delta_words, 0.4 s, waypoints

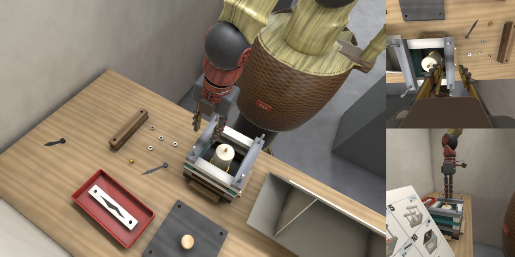R 81 522 339, 0 100 1, -86 0 52, 44. Base. Camera 695, 7 83 55, 100 -8 0

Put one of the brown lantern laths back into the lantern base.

R left 147 up 3 away 55 tipaway 0
